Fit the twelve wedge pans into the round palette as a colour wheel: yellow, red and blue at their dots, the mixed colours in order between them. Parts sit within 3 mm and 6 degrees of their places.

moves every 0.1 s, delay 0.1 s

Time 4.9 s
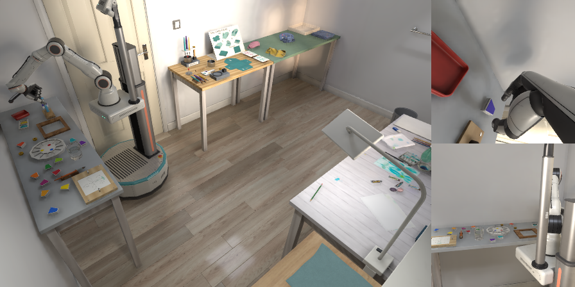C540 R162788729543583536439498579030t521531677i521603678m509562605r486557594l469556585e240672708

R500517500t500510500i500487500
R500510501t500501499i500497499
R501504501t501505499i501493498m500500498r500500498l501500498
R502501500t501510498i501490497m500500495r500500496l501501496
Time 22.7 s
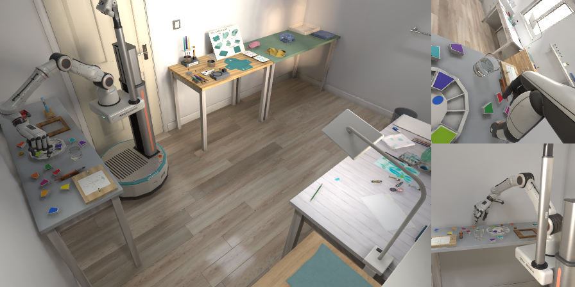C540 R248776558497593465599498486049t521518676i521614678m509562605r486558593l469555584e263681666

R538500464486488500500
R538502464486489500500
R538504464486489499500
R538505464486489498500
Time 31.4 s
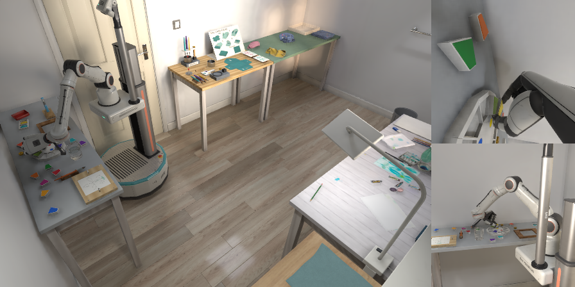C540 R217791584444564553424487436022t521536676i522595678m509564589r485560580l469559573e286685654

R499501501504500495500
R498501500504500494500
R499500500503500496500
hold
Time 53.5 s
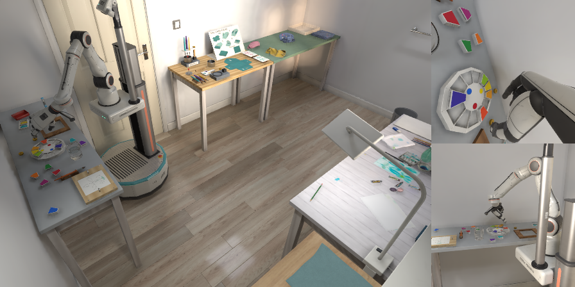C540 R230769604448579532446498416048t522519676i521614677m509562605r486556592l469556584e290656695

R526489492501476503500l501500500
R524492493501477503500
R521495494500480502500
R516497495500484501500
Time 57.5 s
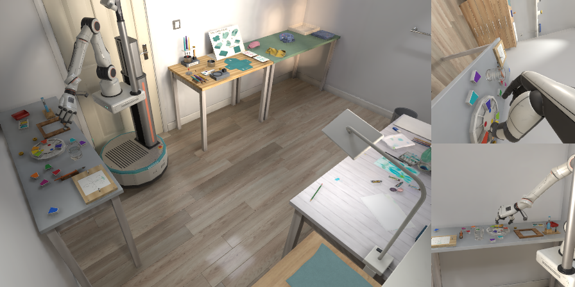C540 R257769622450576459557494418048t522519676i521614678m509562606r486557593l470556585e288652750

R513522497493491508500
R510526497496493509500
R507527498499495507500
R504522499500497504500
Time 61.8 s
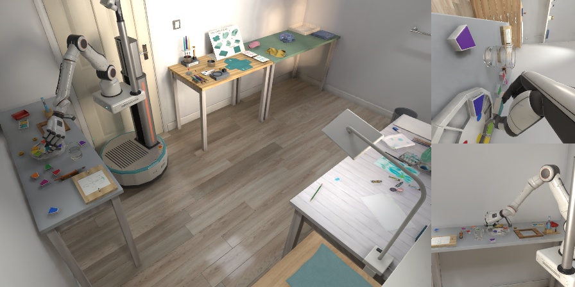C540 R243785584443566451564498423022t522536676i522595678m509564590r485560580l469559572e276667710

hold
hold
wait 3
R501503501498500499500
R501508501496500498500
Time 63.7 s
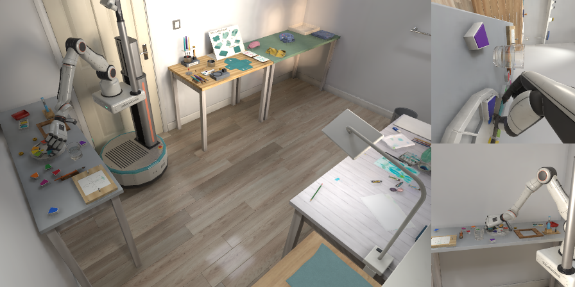C540 R243793584443565450565498424022t521536676i522595678m509564590r485560580l469559572e274670705

hold
hold
R500499501t502510498i501490498m500500499
R500500501t500503499i500497499
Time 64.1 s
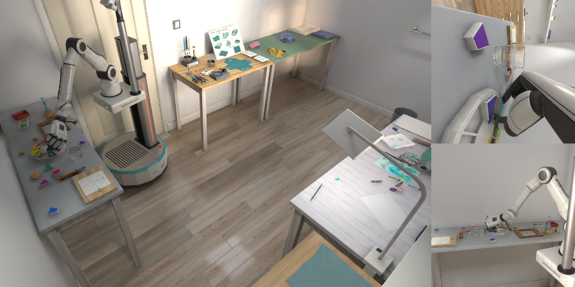C540 R243793584443565450565499424022t522536676i522595678m509564590r485560580l469559572e275670705

Rt500499500i500501500m500500501
Rt500499500i500501500m500500501
Rt500498500i500501500
R500497501t500497500i500502500
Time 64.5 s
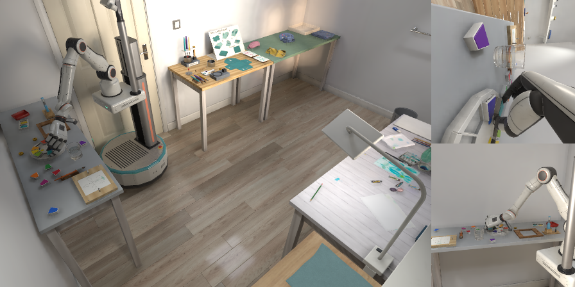C540 R243793584443565450565499424024t521535676i522597678m509564590r485560580l469559572e275670705

R500494501t501494500i501506500m500499502r500499502l500499502
R500489502t500489500i500511500m500499508r501496504
R502483504500499500500t500486500i499515500m500498510r500498508l501497507
R506475506i499511500m499500509r500499506l501499504
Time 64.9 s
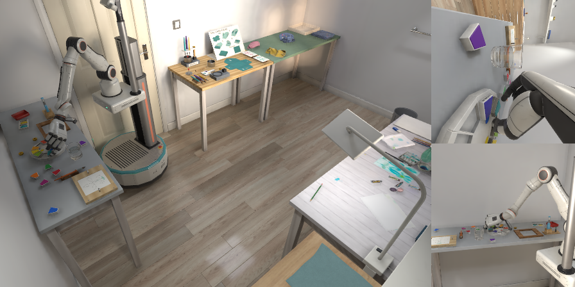C540 R243790584443565450565499424037t521526676i522606678m509562596r486557583l468558574e275669706

R514468512499498500500m499500507r500500504l501498507
R524463518499497501500r500500503l501499506
R532466526499496501500r500500503l501498504
R539470530499495501500m500500501r500500503l501500502
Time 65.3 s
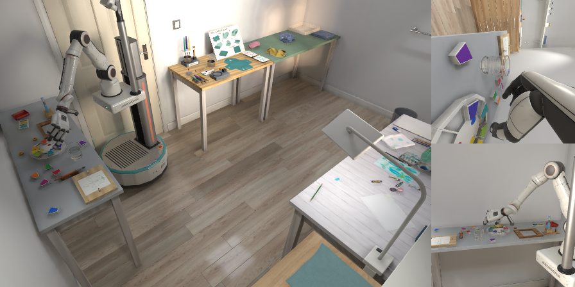C540 R251776590444564447568498426049t521518676i521615678m508562605r486557590l469556583e279662717

R543478534499494501500r500500503
R545486535499493501500r500500503l500500501
R545502535499493501500
R542516532499494500500
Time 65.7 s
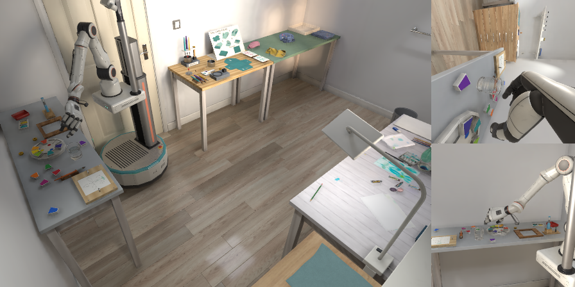C540 R270768603448561440574498433049t521518676i521615678m508562605r486557593l470555584e286654734

R531527524500496500500
R518531515500498500500
R508529507500499500500
R502521503500499500500
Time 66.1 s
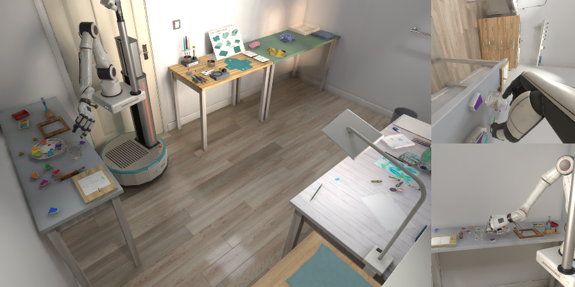C540 R281778612451561438577498437049t521518676i521615678m508562605r486557594l469555585e289654735

R500510501
R500504502
hold
R500500501
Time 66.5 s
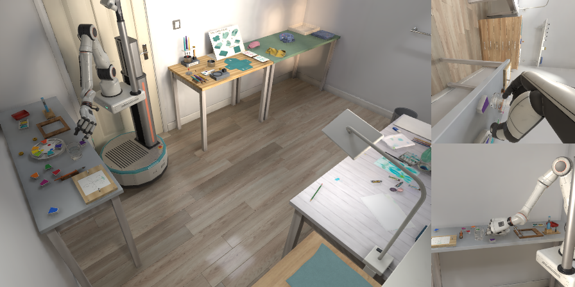C540 R282784612451561437578498437049t521518676i521615678m508562605r486557594l469555585e288656729

hold
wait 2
R499509501500499500500t500506501i500494500
R499519501t500512501i500489500
R498525501500499500500t500512500i500488500
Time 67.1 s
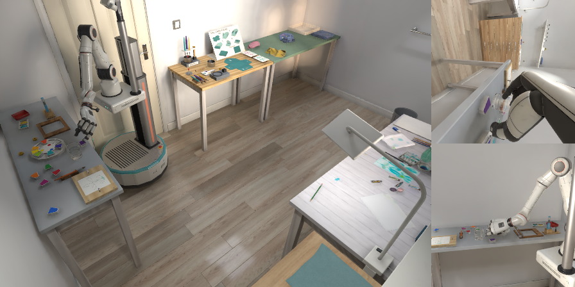C540 R282787612452561437578498438044t521521677i521611678m508562605r486557594l469555585e288656728

R498524501t500511500i500487500
R499518502t500510500i500488500
R500510502t500509500i500493500
R500504501t500504500i500496500
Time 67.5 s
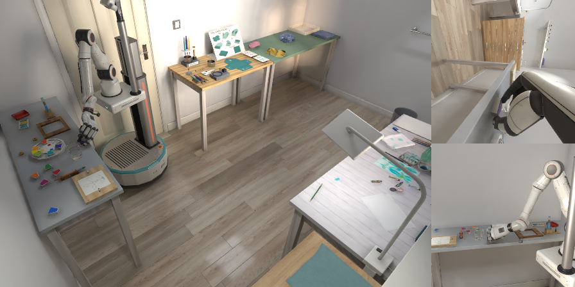C540 R282796612452561437579498439023t521535677i521597679m509562605r486557594l469555585e287661718

R500502501t501503499i500494499r500500499
Rt502507498i501489497m500500496r500501496l501501497
Rt503512497i502485496r500500496l501501496
Rm500500495r500500496
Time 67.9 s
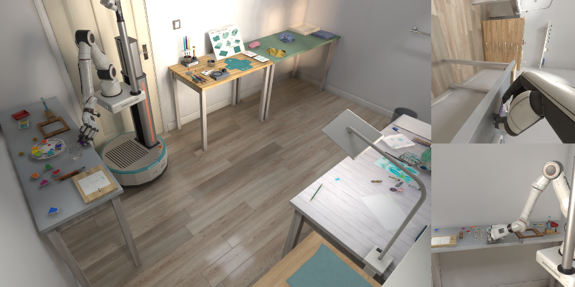C540 R282797612452561436579498439021t520536677i521595678m509562603r486557591l470556583e287661717

Rt503514497m500500495r500500496l501501496
Rr500500496
Rm500500496r500501496l501501497
R499498501500499500500t503513497m500500496r500501496l500501497
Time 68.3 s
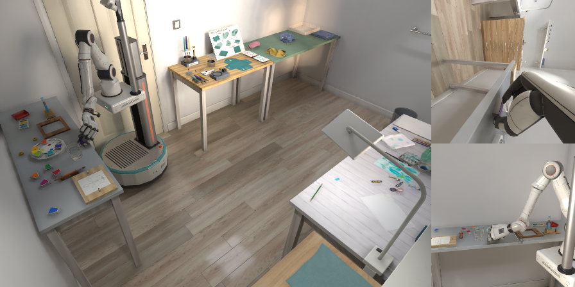C540 R282797612452561436579498439021t520536677i522595678m509562597r486557586l470557578e287661717

R497490502500498500500
R495481502500496500500m500500496r499501496l500501497
R492476501500493500500
R488477500500490500500t500513497m500501497r499502498l500501498
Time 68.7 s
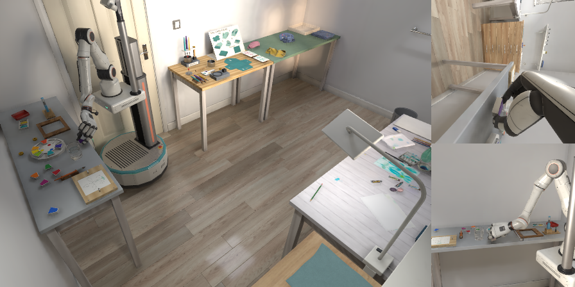C540 R281792613455560434582498443021t522536676i522595678m509562592r486558582l470558574e286659721

R484480499500487499500
R481483500500484499500m500502498r500502499l500501499
R479486500500482500500
R477487500500481500500
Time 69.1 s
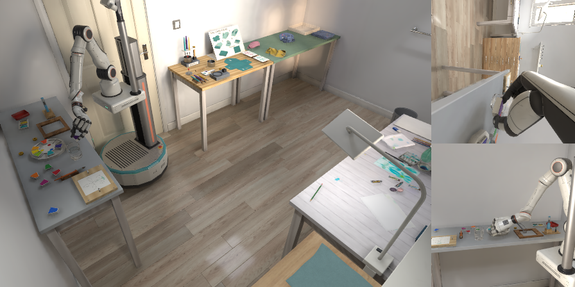C540 R275783612470560426592498461022t521536676i522595678m509564589r486560580l469560573e281657727

R475489499501479500500
R472491499501477500500
R470493499501476500500
R470495499500475500500
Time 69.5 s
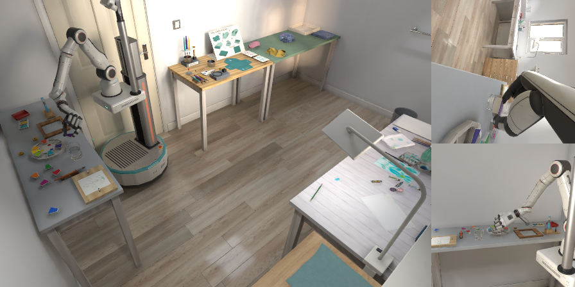C540 R267779611492560421599498488022t521536676i522595678m509564589r486561580l469560573e272660724

R470497498500474500500
R470499497501474500500
R471501496501475500500
R472504496500475500500
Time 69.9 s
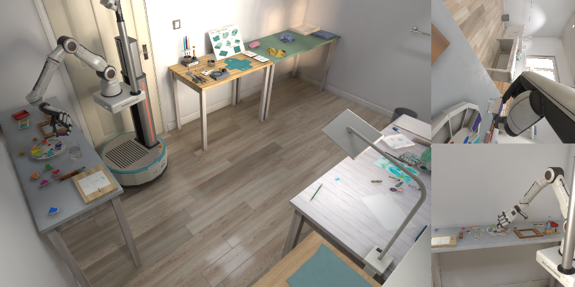C540 R254778610526561425595498531022t521536676i522595678m509564589r486561580l469560573e257671713

R475507497499477501500
R478510497499480501500
R485512497500486500500
R491513498500491500500
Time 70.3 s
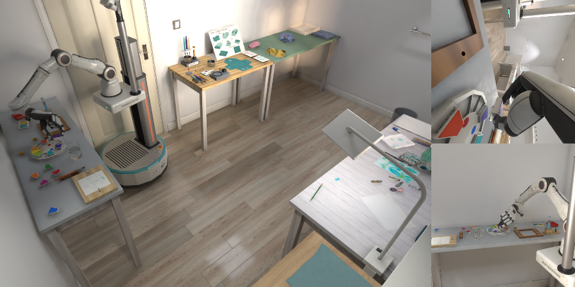C540 R245781609548561437580498559022t521536676i522595678m509564589r486561580l469560573e246688701

R497510500
R500505500499499500500
R500501501
hold
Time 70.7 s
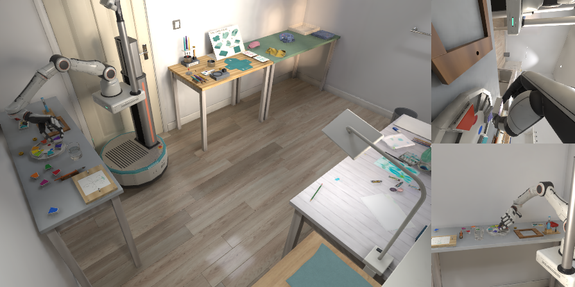C540 R243785609552560440577498564022t521536676i522595678m509564589r486561580l469560573e243696697

hold
hold
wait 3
R501504501501499499500
R501508501503499497500
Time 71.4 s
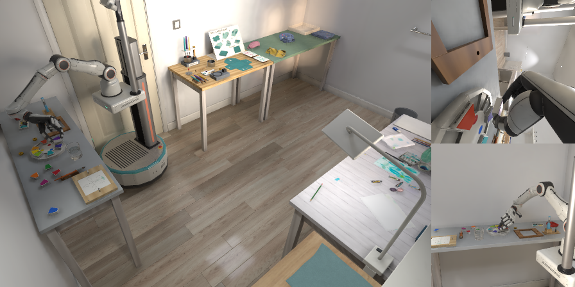C540 R243785609552560440577498564022t521536676i522595678m509564589r486561580l469560573e243696697

R501510501504499495500
R500510501503500495500
R500509501502500497500
R500506501501500498500
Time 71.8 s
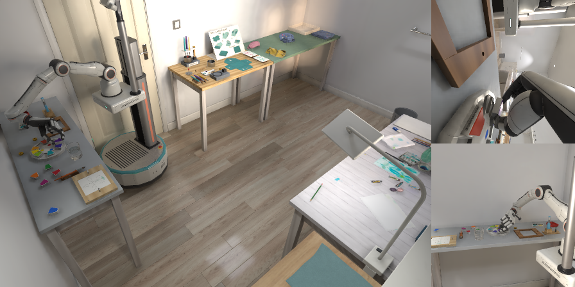C540 R244790609556560443576490564022t521536676i522595678m509564589r486561580l469560573e241702694

R500503500
R498502499
R498501499499500502500
R498501500497500504500
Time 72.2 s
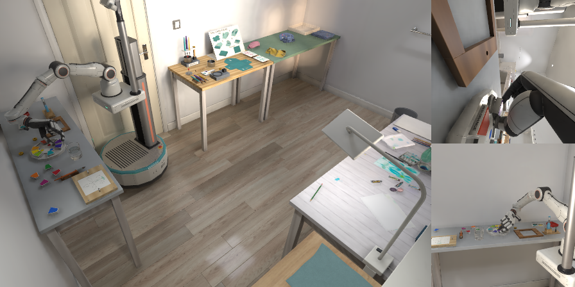C540 R243792608557560444575488565022t521536676i522595678m509564589r486561580l469560573e240706693

R500500501495501505500
R502501503495501506500
hold
hold
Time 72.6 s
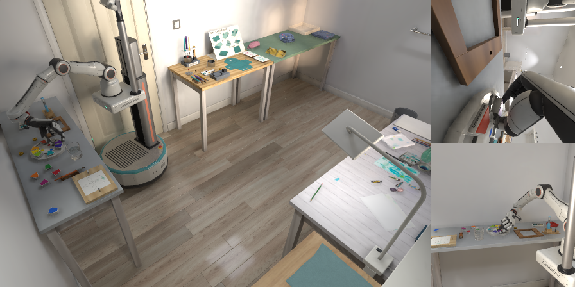C540 R243793608552560440576498565022t521536676i522595678m509564589r486561580l469560573e241701695

hold
R500496501
R500493501499500499500
R499491502494500495500
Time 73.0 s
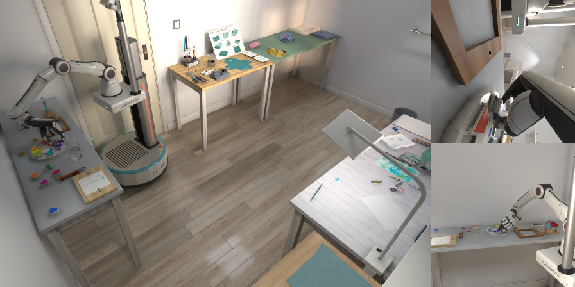C540 R243792608552560440576498564022t521536676i522595678m509564589r486561580l469560573e241700695

R498493504490501491500
R498495504490502491500
R499496503493501494500
R500497502496500497500
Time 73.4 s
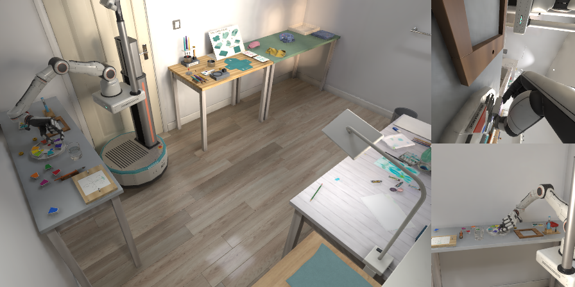C540 R243788609557547432577498563022t521536676i522595678m509564589r486561580l469560573e239700697

R500498502498500498500
hold
hold
hold
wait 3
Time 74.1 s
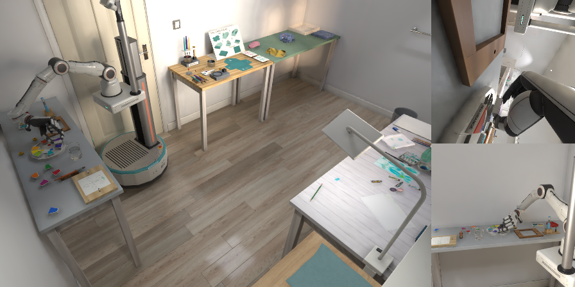C540 R243788609558544431577497563022t521536676i522595678m509564589r486561580l469560573e238701697

hold
R500502502504498494500
R500505502508497490500
R500509502507498492500
R501507501503499496500
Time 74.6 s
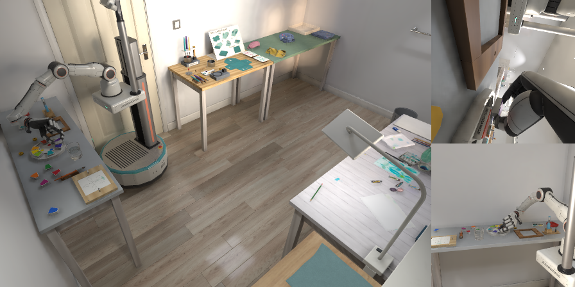C540 R243789609563544436575486565022t521536676i522595678m509564589r486561580l469560573e236707695

R500504501
R498501500
R497500499498500501500
R498501499497500503500
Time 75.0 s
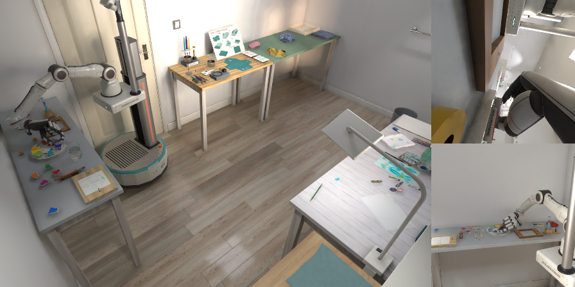C540 R242791609565543437574484565022t521536676i522595678m509564589r486561580l469560573e235712694

R500502501496501505500
R502502502495501506500
hold
R501500502499500502500
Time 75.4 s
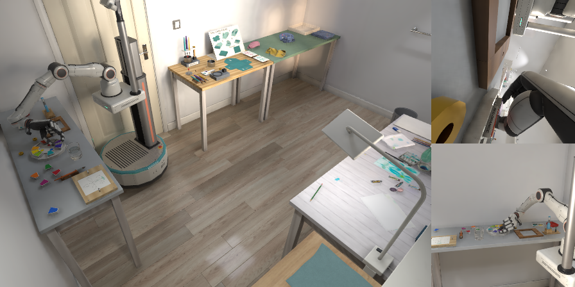C540 R242793609561543434576493565022t521536676i522595678m509564589r486561580l469560573e236708695

hold
hold
R500500501t501510498i501490498
Rt500503499i500496499
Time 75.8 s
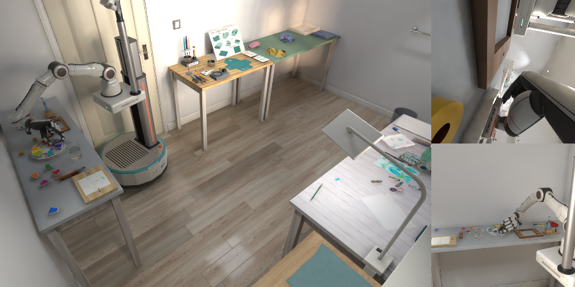C540 R242793609561543434576494565022t521536676i522595678m509564589r486561580l469560573e236707695

Rt500499500i500501500
Rt500499500i500501500
Rt500499500i500502500
R500497501t500498500i500502500
R500494501t500494500i500506500m500499503r500499502l500499502
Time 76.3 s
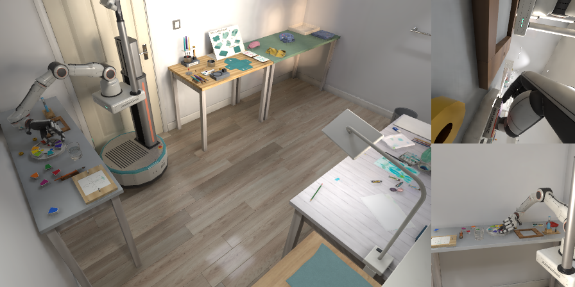C540 R242793609561543434576494565026t521534676i521597678m509564589r486561580l469560573e236708695

R500490501t500489500i500511500m500499508r500498506l500500504
R501483497500502500500t500486500i500515500m500499508r500499505l500498505
R501477491501505501500t500490500m500500509r500498509l501497508
R502474478502512502500m500499508l501497505
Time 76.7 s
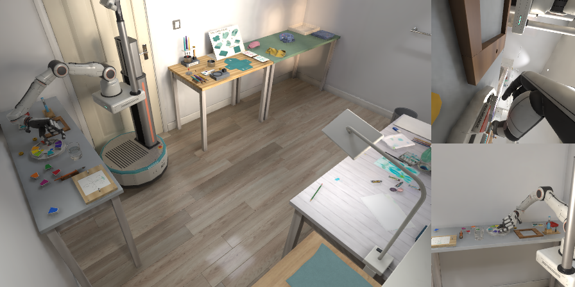C540 R242788607559544432577494563045t521521676i521611678m509563597r486559586l469558578e237705696

R503475464502519502500m500499507r500499506l501498504
R504481454502524502500l501500502
R504487450503527502500r500500502l501500502
R504491447503528503500
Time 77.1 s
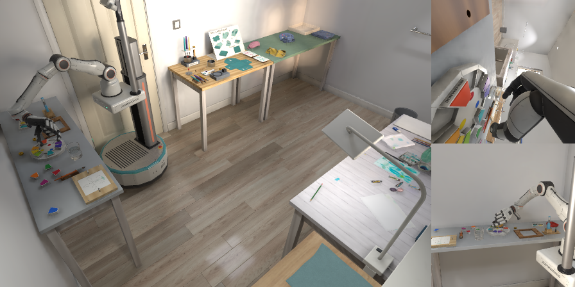C540 R242779590536549420592494538049t521518676i521614678m509562605r486557593l470556583e243695697

R504494447503528503500l500500501
R504498447502529502500
R503500446502530501500
R503502446502529501500
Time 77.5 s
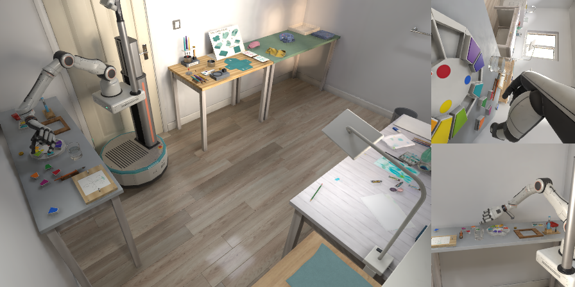C540 R242779565500554416600496497049t521518676i521614678m509562605r486557594l469556584e252689696

R504503445502528501500
R504506453502525501500
R504506463501521500500
R502506474500515500500
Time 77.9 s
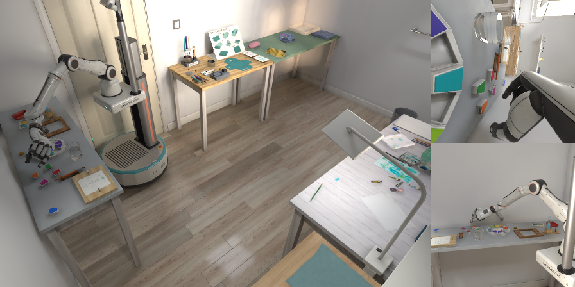C540 R241781544468558425591498459049t521518676i521614678m509562605r486557594l469556584e262691689

R501506483499509501500
R501504491499505501500
R501502497499502500500
hold
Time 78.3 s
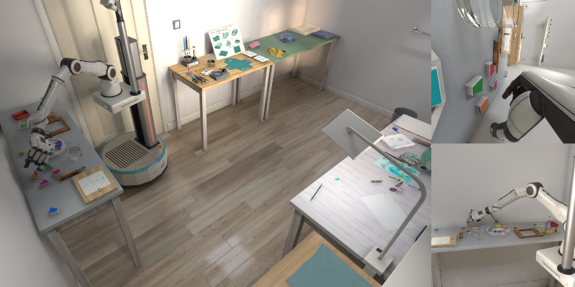C540 R241784537458558430586499448049t521518676i521614678m509562605r486557594l469556584e266695685

hold
hold
hold
hold
R500509502t500506500i500494500
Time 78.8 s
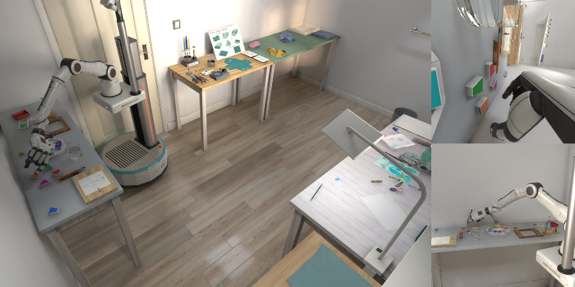C540 R241784537459558429586498448049t521518676i521614678m509562605r486557594l469556584e266696685

R500519502t500512500i500489500
R500525502t500512500i500488500
R500523501t500511500i500487500
R500518501t500509500i500489500
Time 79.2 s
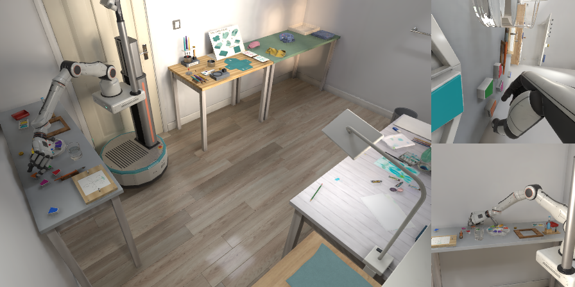C540 R241793537459558430586498448031t521530677i521603678m509562605r486557594l469556584e265699683

R500511502t500509500i500493500
R500503502t501500500i500496499
Rt501503499i501492498m500500498r500500498l501500498
R500501501500499500500t502508498i502487497m500499495r500500496l501501496
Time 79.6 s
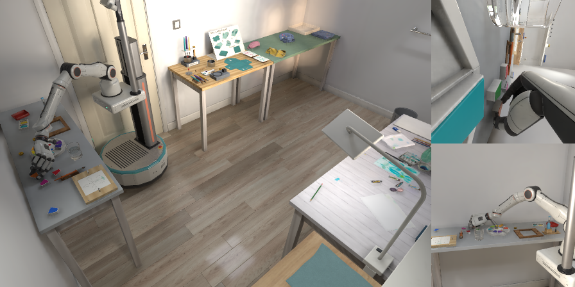C540 R241797537459557429586498448023t521534677i521596678m509562605r486557594l470556584e265702681

Rt502511497r500500496
R500500502500500500500t502513497i502488497m500500495r500500496l501501496
Ri501488497m500500495r500500496l501501497
Rm500500496r500500496l500501497
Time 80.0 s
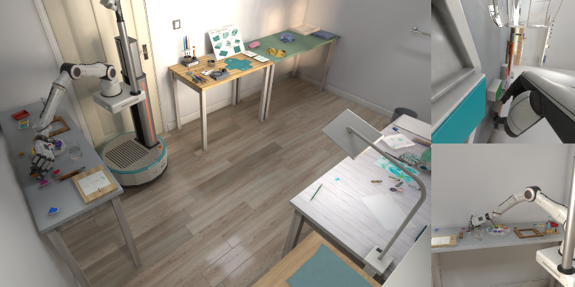C540 R241797537459557429586498449021t521535676i522594678m509561599r486557588l470557579e265702681

Rm500500496r500501496l500501497
R500498502m500500496r500501496l500501497
R499489504m500500496r499501496l500501497
R497479509m500501497r499501497l500501497
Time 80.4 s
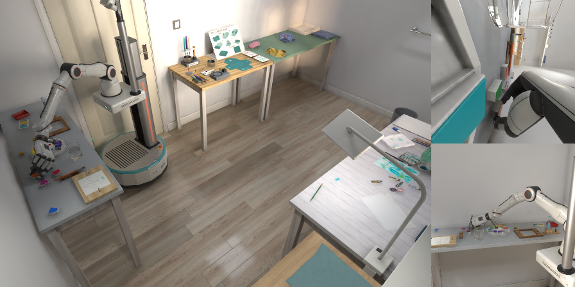C540 R241797537459557429586498449021t521535676i521594678m509561593r486558583l470558575e265702681

R492471520500498500500
R487471533500497500500m500502498r500502498
R481476544500496500500
R479483551501496500500
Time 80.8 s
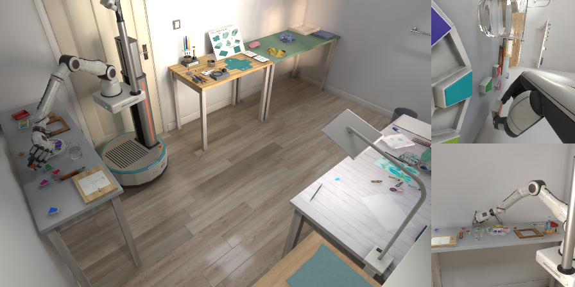C540 R237785547461557427587498452022t522535676i521594678m509563590r486559580l469559573e264692688

R478491554501496500500r499502499
R478495555501495500500
R477499556501495500500
R477500555501496500500
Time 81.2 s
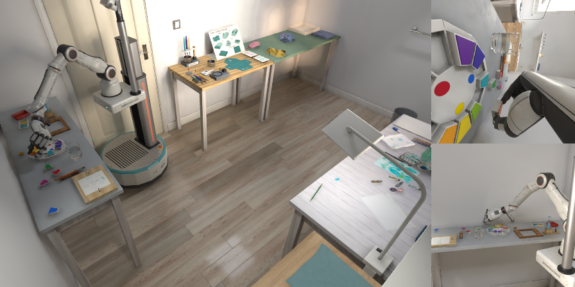C540 R228782570466556425591498458022t522535676i521594678m509564589r485561580l469559573e259680700

R478503555501496499500
R478505554501496500500
R481506547501496500500
R484505538501497500500
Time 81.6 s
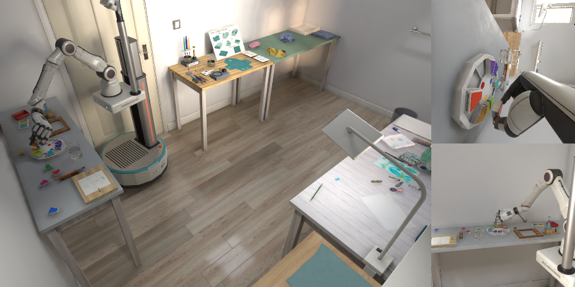C540 R220783593471556423593498463022t522535676i521594678m509564589r485561580l469559573e254674711

R489505528501498500500
R493504519501498500500
R496503510
R498501504
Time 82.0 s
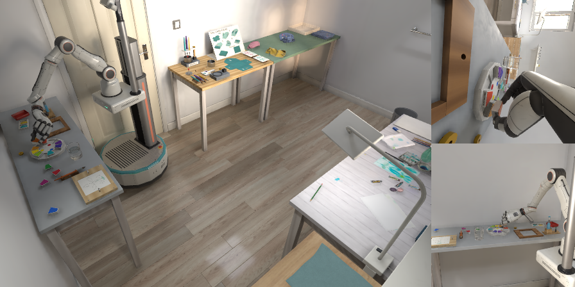C540 R216785604474557422594498467022t522535676i521594678m509564589r485561580l469559573e251673716

hold
R500499502t500512498
hold
hold
hold
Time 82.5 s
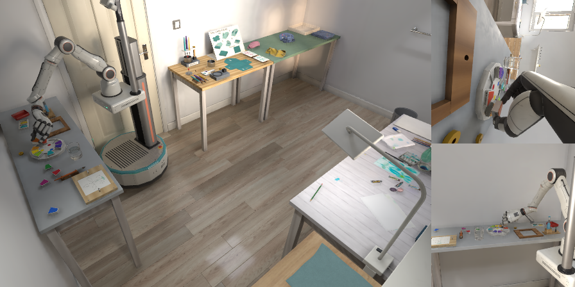C540 R215786604474557422594498467022t521535676i521594678m509564589r485561580l469559573e250673716

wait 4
R500499500
hold
hold
R501499501
hold
hold
R500503501501501502500
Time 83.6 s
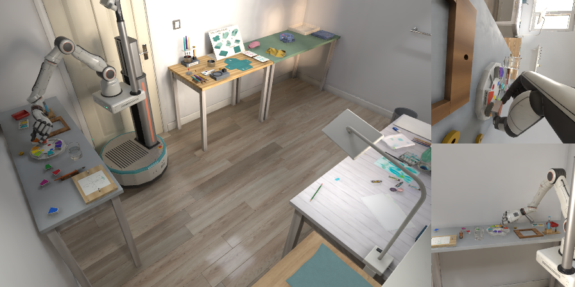C540 R215786604474557422594498467022t521535676i521594678m509564589r485561580l469559573e250673716

R500507502503501505500
R501509502503500506500
R500509501502500505500
R500508501502501504500
